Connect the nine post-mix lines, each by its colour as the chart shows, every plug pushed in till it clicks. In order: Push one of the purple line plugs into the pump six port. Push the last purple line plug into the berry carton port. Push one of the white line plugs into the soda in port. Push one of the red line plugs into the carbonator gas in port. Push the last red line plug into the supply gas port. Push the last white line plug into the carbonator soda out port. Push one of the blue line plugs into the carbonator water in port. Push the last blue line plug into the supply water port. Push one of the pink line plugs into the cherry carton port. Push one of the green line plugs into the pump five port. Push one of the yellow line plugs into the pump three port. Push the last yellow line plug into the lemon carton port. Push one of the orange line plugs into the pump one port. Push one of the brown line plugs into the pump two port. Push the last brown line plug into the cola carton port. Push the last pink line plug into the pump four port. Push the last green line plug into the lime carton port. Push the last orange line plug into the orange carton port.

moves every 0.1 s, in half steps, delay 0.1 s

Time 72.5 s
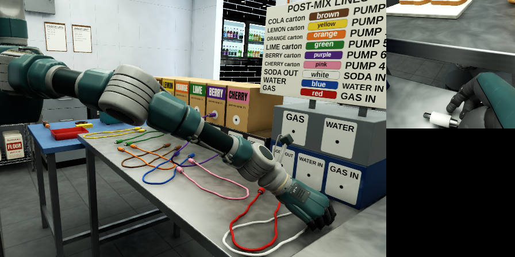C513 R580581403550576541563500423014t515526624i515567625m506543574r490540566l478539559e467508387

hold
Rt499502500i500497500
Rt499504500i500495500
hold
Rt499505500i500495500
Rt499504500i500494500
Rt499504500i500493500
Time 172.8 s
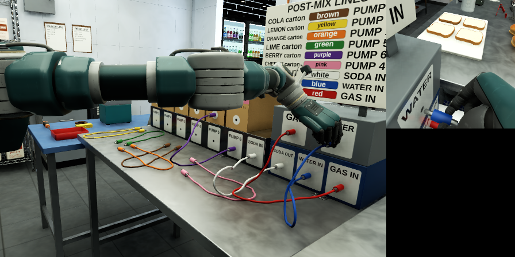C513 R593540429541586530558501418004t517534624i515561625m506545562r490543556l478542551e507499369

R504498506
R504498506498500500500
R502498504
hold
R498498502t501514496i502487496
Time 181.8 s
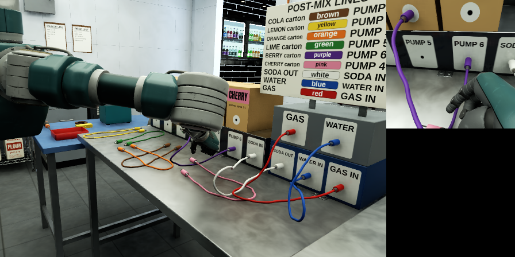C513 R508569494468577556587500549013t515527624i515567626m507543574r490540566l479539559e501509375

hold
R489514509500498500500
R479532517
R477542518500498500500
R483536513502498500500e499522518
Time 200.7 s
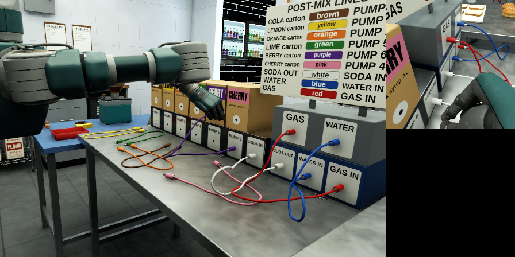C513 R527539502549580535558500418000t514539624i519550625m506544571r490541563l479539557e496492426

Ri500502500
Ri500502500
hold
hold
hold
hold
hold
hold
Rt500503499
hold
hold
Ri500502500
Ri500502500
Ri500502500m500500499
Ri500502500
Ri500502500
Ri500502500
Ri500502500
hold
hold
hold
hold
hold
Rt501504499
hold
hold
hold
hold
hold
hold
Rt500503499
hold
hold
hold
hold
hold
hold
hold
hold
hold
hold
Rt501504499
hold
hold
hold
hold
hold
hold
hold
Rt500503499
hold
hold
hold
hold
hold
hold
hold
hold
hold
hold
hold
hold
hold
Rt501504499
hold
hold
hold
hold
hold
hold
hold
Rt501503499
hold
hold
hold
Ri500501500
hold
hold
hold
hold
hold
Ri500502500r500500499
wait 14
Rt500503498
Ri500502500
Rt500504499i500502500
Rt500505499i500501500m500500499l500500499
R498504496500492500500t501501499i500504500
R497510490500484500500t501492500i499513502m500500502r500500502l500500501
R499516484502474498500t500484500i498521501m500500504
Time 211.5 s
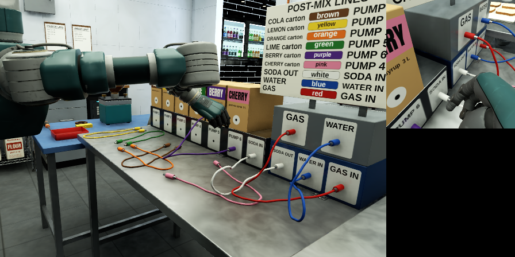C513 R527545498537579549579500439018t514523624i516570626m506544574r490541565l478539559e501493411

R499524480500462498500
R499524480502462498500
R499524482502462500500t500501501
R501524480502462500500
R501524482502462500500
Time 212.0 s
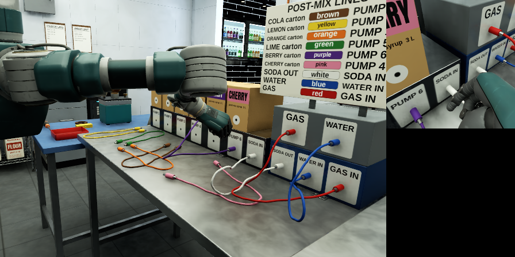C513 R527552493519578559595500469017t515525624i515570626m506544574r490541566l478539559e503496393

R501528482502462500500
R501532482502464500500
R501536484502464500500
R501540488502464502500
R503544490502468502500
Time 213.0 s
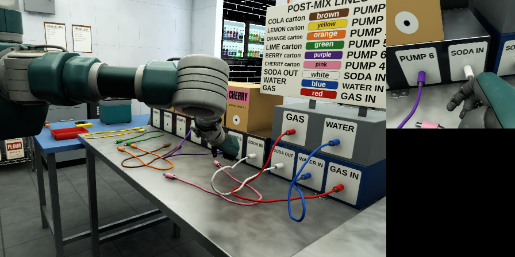C513 R528570487485577563597500524016t515526625i515570626m506544574r490541566l478539559e502502375

R496498500500500500500
hold
R495512512500494500500
R492530529500490500500
R490540533500490500500
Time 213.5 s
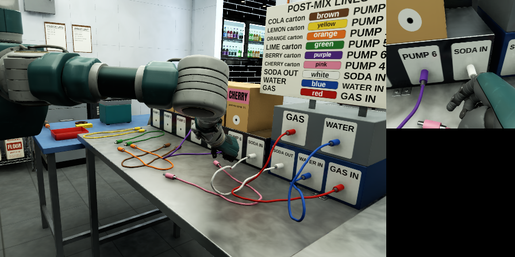C513 R527572488483576562596500527015t515526625i515570626m506544574r490541566l478539559e502502376

R492538525500492500500
R495530512
R496522504
R496516500
R496514500
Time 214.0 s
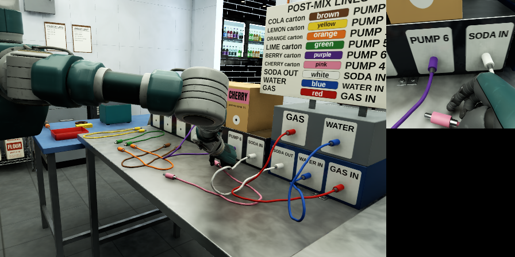C513 R526581493480577561595500531015t515526625i515570626m506544574r490541566l478539559e503508382

Ri499499500
R498506500
Rt499502500i499498500
Rt500505500i500495500
Ri500495500
Rt499505500i500494500
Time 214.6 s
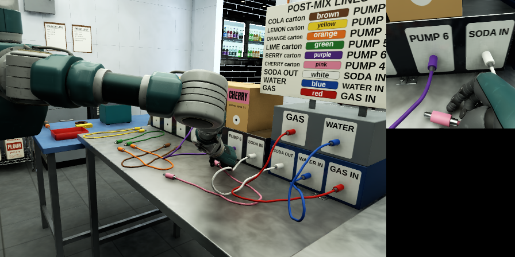C513 R526581493480576562595500531013t516528625i515568626m506544574r490541566l478539559e503509383

Rt499505500i500493500
Rt499505500i500492500
Rt499505499i500492499
hold
Rt500514496i502483495m500500498r500500498l501500499
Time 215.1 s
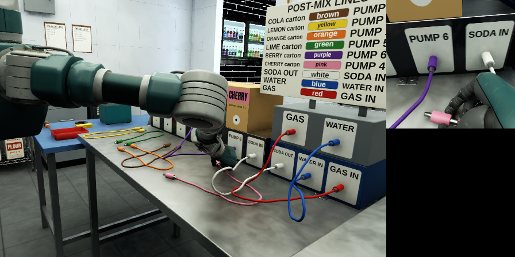C513 R527581493480576562595500531005t516533625i515562627m506544574r490541566l478539559e503509383

Rt502523491i504475490m500500497r500500497l501500497
Rt502528489i505471487
Rm500500497r500500497
Rt502527489m500500497r500500497l501500498
Rm500500497l501500498
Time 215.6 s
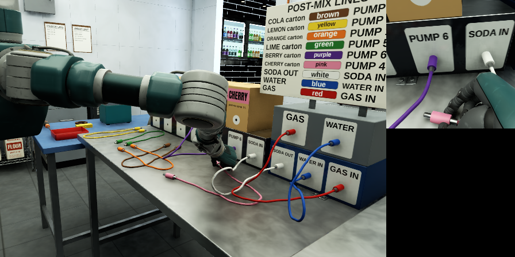C513 R527581493480576562595500531002t516535625i517560626m506544571r490541563l479539557e503509383

Rm500500497r500500497l500500498
R496504498m500500497l500500498
R497494492m500500497r499500497l500500498
R501480484
R503468484t502525490i503473488m500500497r500501498l500501498
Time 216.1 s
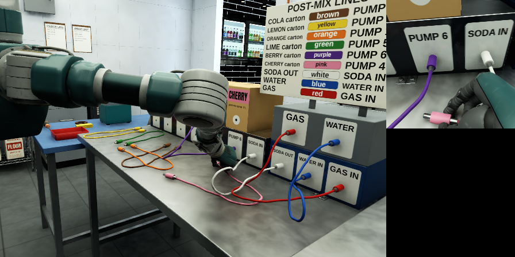C513 R527581492480577561595500531002t515535625i517560626m506544566r490540558l479539553e503509382

R499462492t503518494i502481493r500501498
R496460500t503513496i501485495m500501497
R496460500r500501499l500501499
R498460500500504498500r500502499
R498458500500508498500
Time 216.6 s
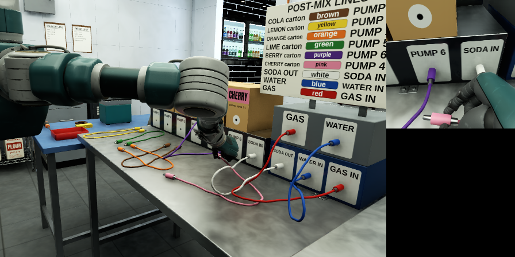C513 R527571491480576561595500531003t514534625i517560626m506545562r490541556l478541551e502503379

R494462504498512500500
R494470504498514500500
R494478506500516500500
R494482504500518500500
R492482505498518500500
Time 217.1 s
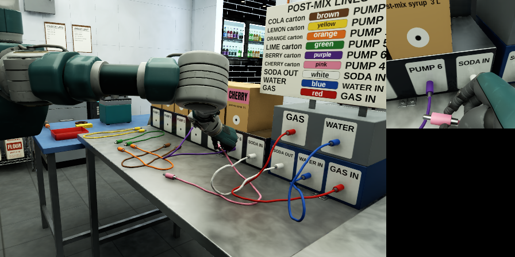C513 R527563492488577563598500518003t514534625i517560626m506545562r490543556l478541551e502500379

R494480504498518498500
R494480506500518498500
R494480506500520500500
R494480506498522500500
R494478506498522500500
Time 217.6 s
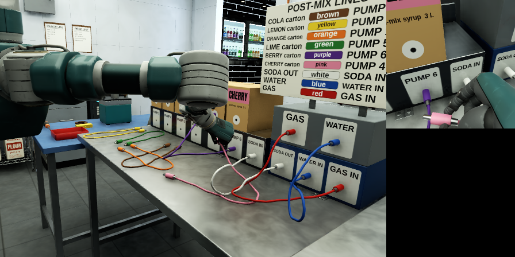C513 R527559493499577564600500501003t514534625i517560626m506545562r490543556l478541551e503499382

R492478507498522498500
R492478507498522498500
R492476507498524500500
R494476506500526500500
R495476508500526500500t502515495i502484494l500501500
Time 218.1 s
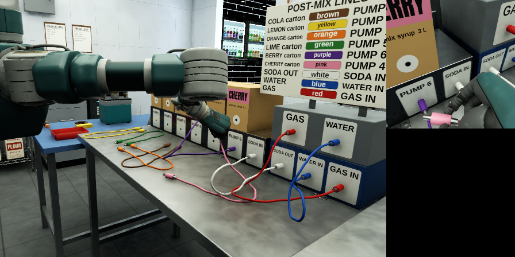C513 R526553494512578561598500480003t514534625i517560626m506545562r490543556l478541551e503497390

R493476509498526500500t502514496i502485495
R493474509498526500500
R493472509498528498500t502515495i501484494r499500500
R495472508498528498500i501485495
R493472511498528500500t503517495i501483494
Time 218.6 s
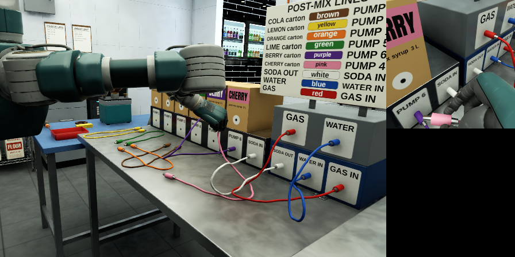C513 R526547496527578556590500457003t513534625i516560626m506545562r490543556l478542551e503495400

R497476512498530500500e490486555
R499478514498532500500t503514496i502485495
R505480518498532500500
R509482521498532500500
R516490525498530500500
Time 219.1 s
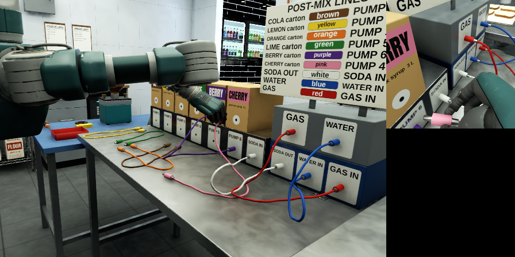C513 R527541500540579546575500434003t512534625i515560626m506545562r490543556l478542551e500492413

R522498529500530500500
R524504528500526500500
R520506523500520500500
R511504513500510500500
hold
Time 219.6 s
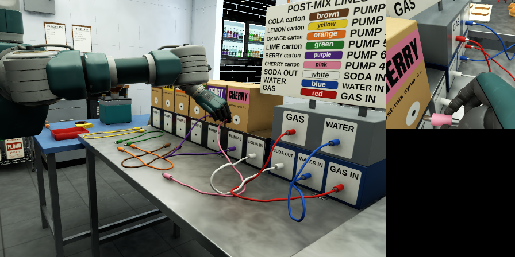C513 R533541506549580535558500419003t512534625i515560626m506545562r490543556l478542551e495494428

R498498500
hold
hold
hold
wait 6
R498498500500502500500
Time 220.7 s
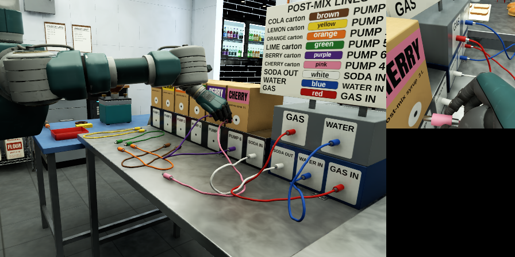C513 R533542506549580535558500419003t512534625i515560626m506545562r490543556l478542551e495494429

hold
hold
hold
hold
R498498502498506500500
R500498506498512500500
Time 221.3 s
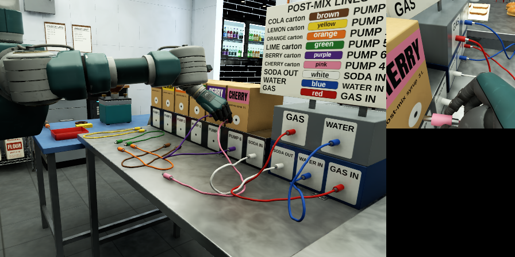C513 R534541506549580535558500418003t512534625i515560626m506545562r490543556l478542551e494494430

R501500510498516502500
R501500508496518502500
R498500506498514502500
R498498504498510502500
R498498502500506502500
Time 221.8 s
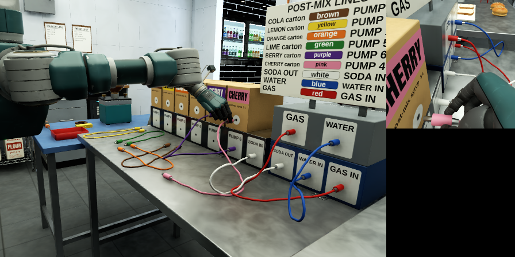C513 R535542507551581527548499412003t512534625i515560626m506545562r490543556l478542551e491495437

hold
hold
hold
R498496500500502498500
R500496502500504498500
R502496504
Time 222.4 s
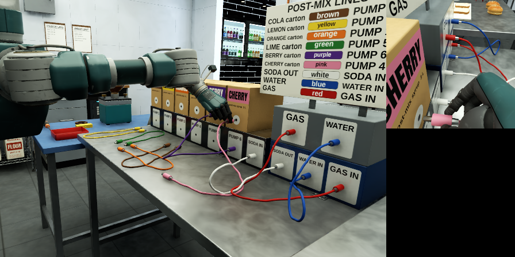C513 R535542508552582525544500410003t512534625i515560626m506545562r490543556l478542551e490495438

R504498506
R504498506
R504498506
R504498504
R502498504
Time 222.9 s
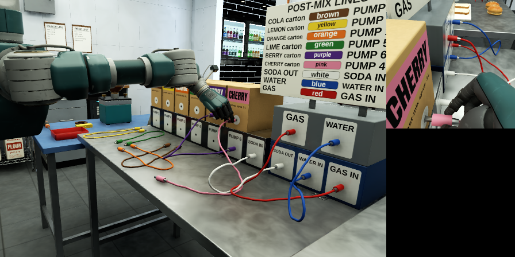C513 R537542509552582525543500410003t511534625i515560626m506545562r490543556l478542551e488496440

R502498502t505515495
Rt506517494i503483494
Rt506519493i503480492
Rt506522492i504478491
Rt507528489i505472488m500500501
